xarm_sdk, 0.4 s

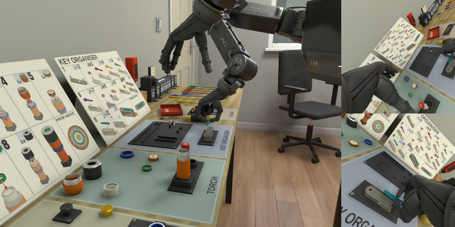R 434 -114 41, 1 4 -100, 88 -48 -1, 1, tips 14 28 91, 16 47 92, 5 37 56, -8 34 50, -18 34 45. L 540 92 242, 0 0 -100, -72 70 0, 81, tips 13 10 103, 18 -89 104, 3 -90 105, -11 -90 102, -24 -88 86. Base. Camera 661 693 307, -12 -95 -27, -99 13 -1
right.set_servo_cartesian([434.2, -113.8, 41.4, -179.4, -2.5, 61.6])
right.set_gripper_position(14)
right.move_thumb(14.5, 28.3, 90.6)
right.move_index(15.8, 47.0, 91.8)
right.move_middle(5.2, 37.3, 55.5)
right.move_ring(-8.2, 34.3, 49.9)
right.move_little(-18.0, 34.2, 44.8)
left.set_servo_cartesian([540.4, 92.4, 242.2, 179.8, 0.0, -134.1])
left.set_gripper_position(850)
left.move_thumb(12.6, 10.4, 103.3)
left.move_index(17.7, -89.1, 104.2)
left.move_middle(3.4, -89.6, 105.2)
left.move_ring(-10.5, -90.1, 102.1)
left.move_little(-23.7, -87.9, 85.7)
base.move(0.0, 0.0, 0.0)

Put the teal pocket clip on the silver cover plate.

right.set_servo_cartesian([433.2, -102.4, 28.8, -178.9, -1.3, 59.6])
right.set_gripper_position(0)
right.move_thumb(14.9, 31.5, 88.6)
right.move_index(15.6, 43.4, 89.9)
right.move_middle(5.2, 37.4, 55.5)
right.move_ring(-8.2, 34.4, 49.8)
right.move_little(-17.8, 34.2, 44.7)
left.set_servo_cartesian([540.6, 93.2, 241.9, 179.8, -0.1, -134.1])
